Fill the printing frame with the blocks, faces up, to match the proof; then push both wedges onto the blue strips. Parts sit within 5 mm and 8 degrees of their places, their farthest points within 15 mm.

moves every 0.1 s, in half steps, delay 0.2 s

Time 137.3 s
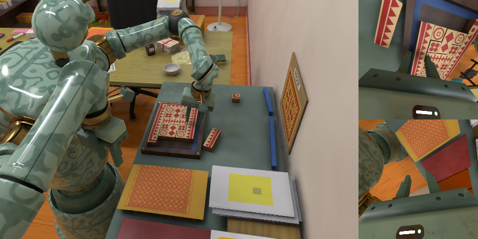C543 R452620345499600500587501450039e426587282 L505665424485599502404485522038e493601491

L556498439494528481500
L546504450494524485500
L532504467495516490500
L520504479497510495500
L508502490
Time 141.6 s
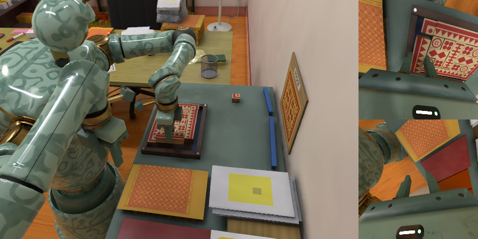C543 R452620345499600500587501450039e427587282 L483661403499600499517501599030e497609474

L487522500
L496524499
L498532499
L497540501
L494532500
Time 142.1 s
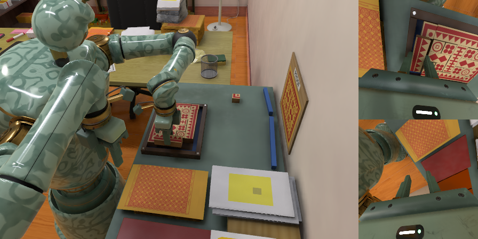C543 R452620345499600500587501450039e427587282 L482666403499600500518500598031e498613472

L489524501
hold
L487526500499500502510
L487526500501500503505
L494520500500500500500
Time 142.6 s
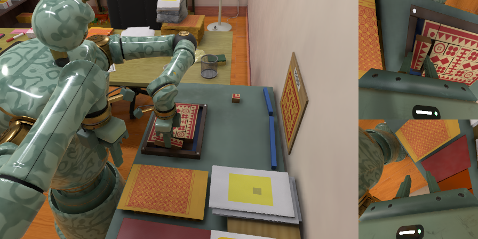C543 R452620345499600500587501450039e427587282 L481669403500600500518500598038e498614472

hold
L498500499502500501500
L497498501513500498500
L499494502527498494500
L499494504536498493500
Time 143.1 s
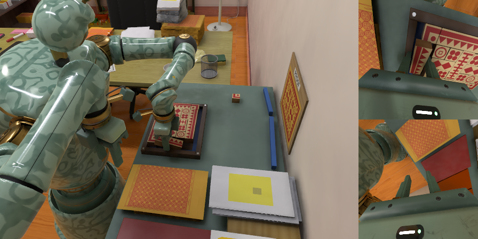C543 R452620345499600500587501450039e426587282 L480671402500600504518496598035e498614470

L500494506534500492500
L501498515520500496500
L502500524509500499500
L502502524
L502502518503500499497
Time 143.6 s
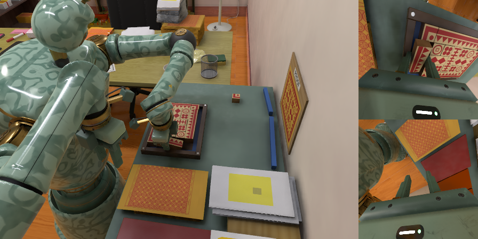C543 R452620345499600500587501450039e426587281 L480669404504597525517475595035e497605459

L499502508502500501509
hold
L499502502
hold
hold
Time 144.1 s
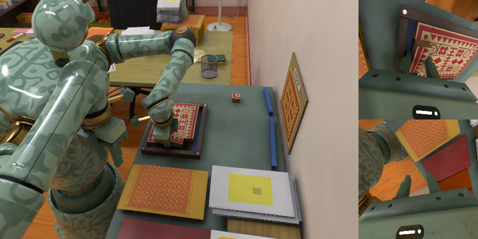C543 R452620345499600500587501450039e427587282 L481669406504597525516474595035e497604461

hold
L497502491
L496502480
L496500482
L497500491498500499500
hold
L498500493
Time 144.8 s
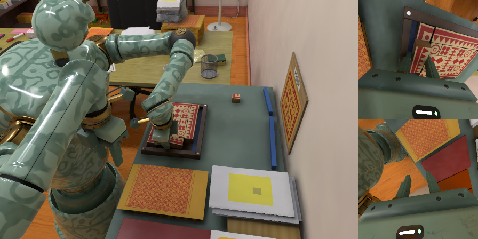C543 R452620346499600500587501450039e427587282 L480669404504596527517473595035e496604458

L500500500
L502500507
L501500511
L501500511
L500500506
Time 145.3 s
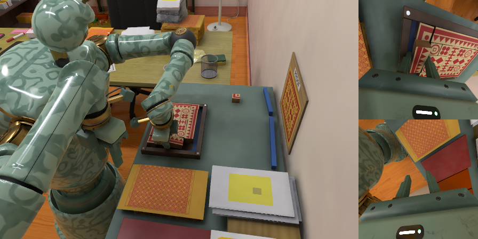C543 R452620345499600500587501450039e426587281 L481670405504597526517474595035e497604460

hold
hold
L499498502494498506508
L500494500486494516500
L498490499478492527500
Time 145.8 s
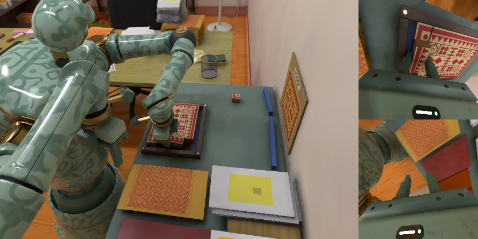C543 R452620345499600500587501450039e426587282 L481669406502597524517476596042e497605462

L497488497475490530500
L497488497478490528500
L499490497481494525500
L499494497489496515500
L498498499
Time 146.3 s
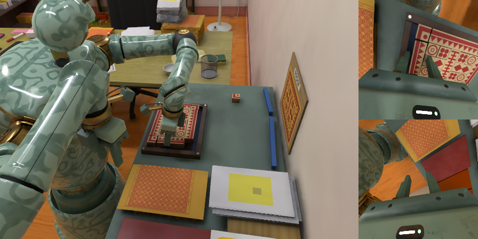C543 R452620345499600500587501450039e426587282 L481667406478597504512499599043e497614475

hold
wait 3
L508494507499496496500
L520490517499488491500
L538490532498478487500
L555494544499468483504
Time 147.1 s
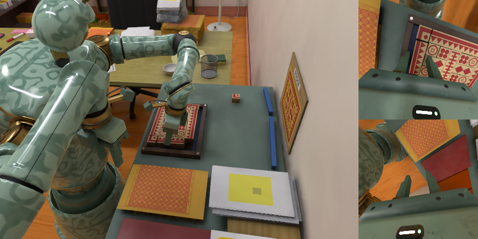C543 R452620345499600500587501450039e427587282 L482666407477597501509501600043e497614479

L576494562503454480500
L593492575504444480500
L598492584506440483500
L598492586506440487500
L598494586505440491500
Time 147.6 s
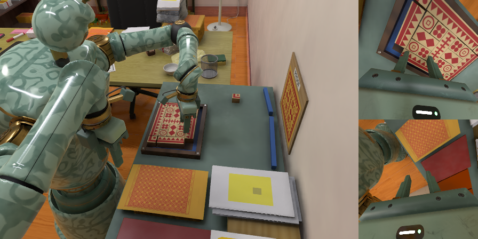C543 R452620345499600500587501450039e426587281 L501664422493600497470500596047e492609496

L598498586503440497500
L597502583503440499500
L597504583500440500500
L596508585501440498500
L594510584503442499500
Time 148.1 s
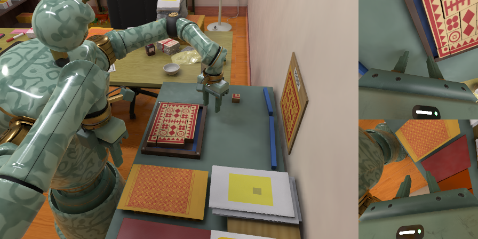C543 R452620345499600500587501450039e426587281 L526664445498600499424499565047e488609506

L581510572503450499500
L566508556501460498500
L546506539501470498500
L528504522501482498500
L514502509501492498500
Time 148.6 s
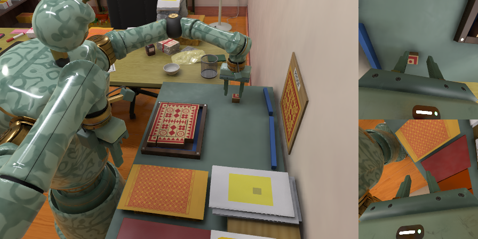C543 R452620345499600500587501450039e426587282 L547667465498600499403499525047e488610505

L504500501
L498500499500500500500
L498500499
hold
L498500499
L495512503
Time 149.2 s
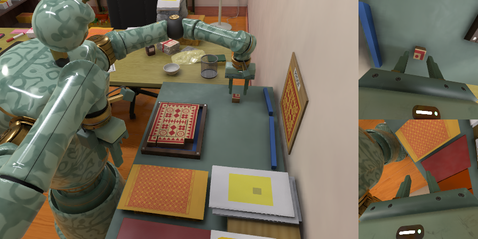C543 R452620345499600500587501450039e427587282 L550668467499600499402499519047e489611505

L494524506501502498500
L496526507
L497520503
hold
L498502499
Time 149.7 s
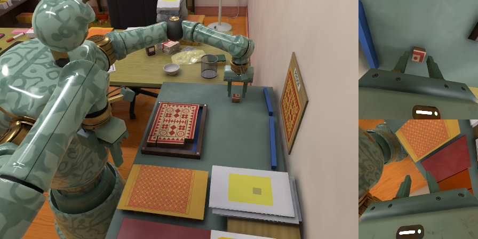C543 R452620345499600500587501450039e427587282 L549673468499600499402499520047e488613506

hold
L498500499500500500460
L500500500500500500460
L500500500500500500470
hold
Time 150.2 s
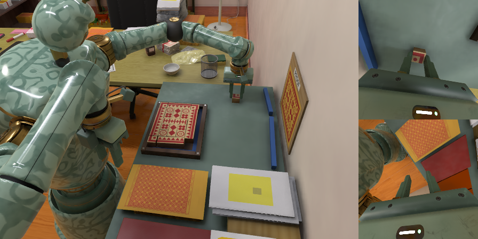C543 R452620345499600500587501450039e426587282 L549673468499600499402500520030e488614506

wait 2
L498488499
L495476496500496500500
L480474478500484500500
L462478456499468502500
L443476430499452502500
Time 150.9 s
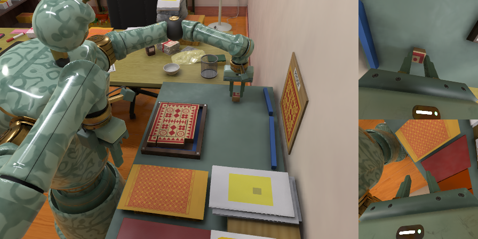C543 R452620345499600500587501450039e427587282 L547670466500600499401500515030e488612506

L430474413499440502500
L422476406499434502500
L420478406499434502500
L422480406499434502500e511452460
L422484404499432502500e513450448
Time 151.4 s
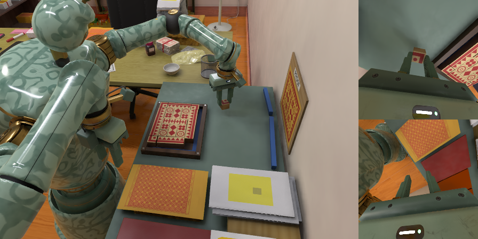C543 R452620345499600500587501450039e427587282 L530664443500600500407500463030e489603503

L422488404499432502500e513450437
L422490404499432502500e511452430
L422492404499432502500
L424496407499434502500
L436498420500444500500
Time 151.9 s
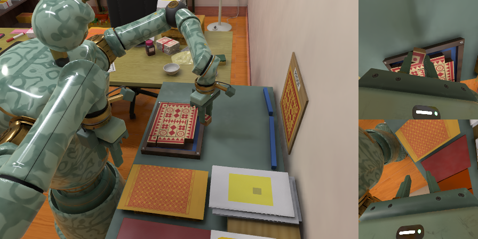C543 R452620345499600500587501450039e427587282 L510661418499600500446500416030e492590486

L448500436498454499500
L463500454497468501500
L476500471497480501500
L490502486500490500500
L497500497
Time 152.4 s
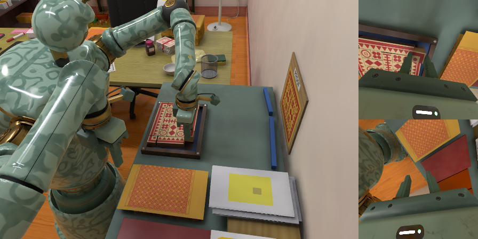C543 R452620345499600500587501450039e427587282 L498661402499600499481499402030e491583471

hold
hold
L503506492501500498500
L504514487
L504522489501500498500
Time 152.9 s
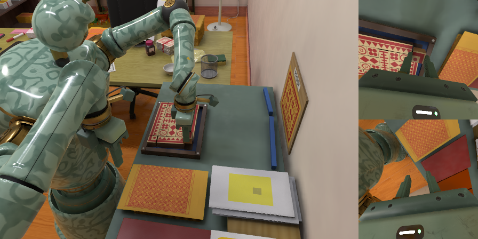C543 R452620345499600500587501450039e426587282 L498661401500600500482500402030e491583469

L501524496
L498528499
L497528501
L494522500
L492512499
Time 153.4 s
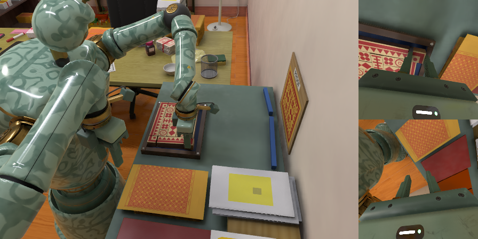C543 R452620345499600500587501450039e426587282 L498668399500600500482500402030e493587466

L491506501
L491502501500500500510
L496500501500500500505
L498500499
hold
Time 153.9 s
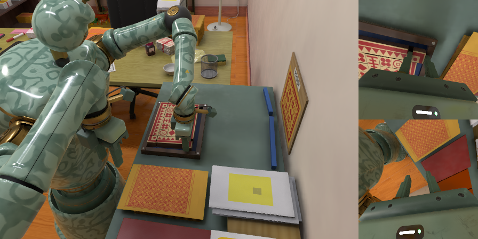C543 R452620345499600500587501450039e426587282 L496670399501600500482500402038e493588466

hold
L500496500514498496500
L502492501527498494500
L502490501534500492500
L503492503534500494500
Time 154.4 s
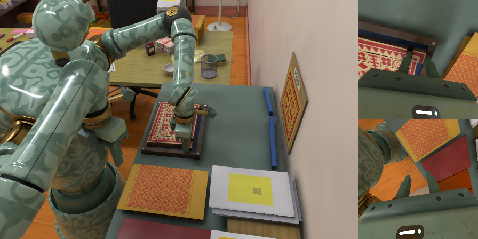C543 R452620345499600500587501450039e427587282 L497670399502600510483510402035e492585460

L503494511520500496500
L502498520507500498500
L502498520
L502498513
hold
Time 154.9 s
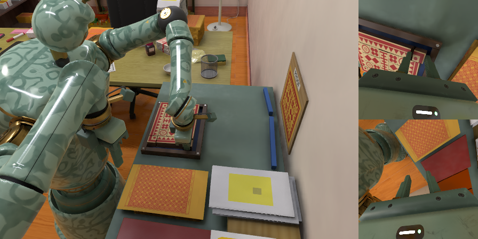C543 R452620345499600500587501450039e427587282 L497669402505597525483525405035e490583453

hold
L499500502
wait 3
L499484497503500499500
L503468497504502499500
L524464498503516499500
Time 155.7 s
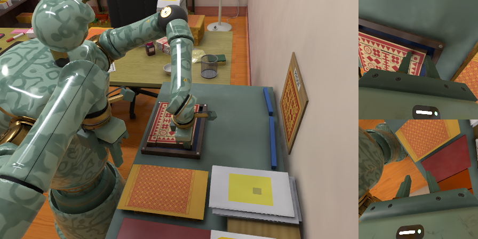C543 R452620345499600500587501450039e426587282 L497668403505597526483526405035e489582453

L551472500497534501495
L585480499495554503500
L611486495495572503500
L625488491497582501500
L627486492501584498500
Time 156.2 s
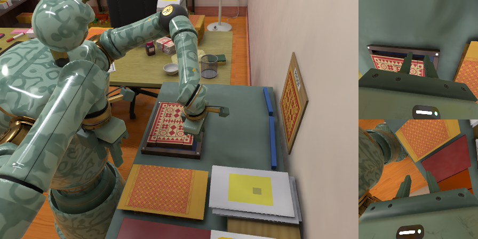C543 R452620345499600500587501450039e426587282 L514661402513597520449524417030e492586458

L629488493503584491500
L630490491506584483500
L630494489506582481500
L627498488504580480500
L609500488503570486500
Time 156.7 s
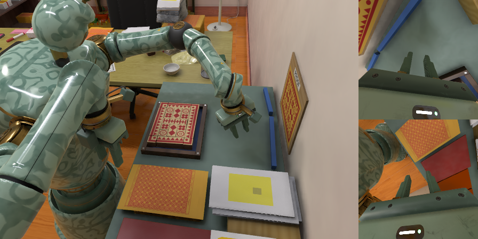C543 R452620345499600500587501450039e426587282 L549659401530595508408531475030e496602459

L585500491501558492500
L559502493499542496500
L538502494499526496500
L518500496499512496500
L505498497499504497500
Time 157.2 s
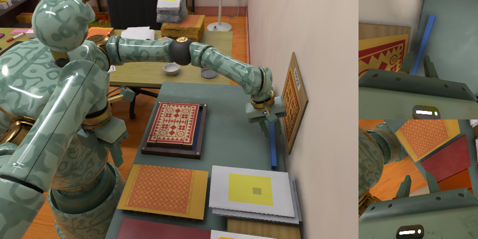C543 R452620345499600500587501450039e427587282 L569661400535594493408535519030e496611452

hold
hold
L496514501500498500500
L493532502500496500500
L493544502
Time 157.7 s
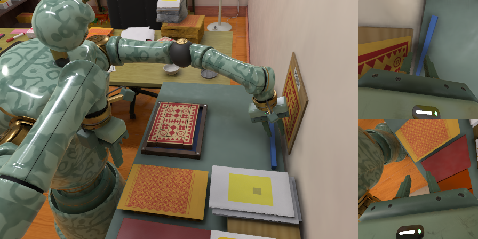C543 R452620345499600500587501450039e426587282 L570662400535593492409536520030e496611452

L498546499e500516500
L498538499
L498524499
hold
L500502500
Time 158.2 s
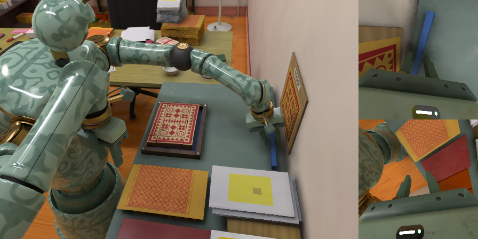C543 R452620345499600500587501450039e426587282 L569672400535593493409536519030e496616453

hold
L498500499500500500470
hold
hold
hold
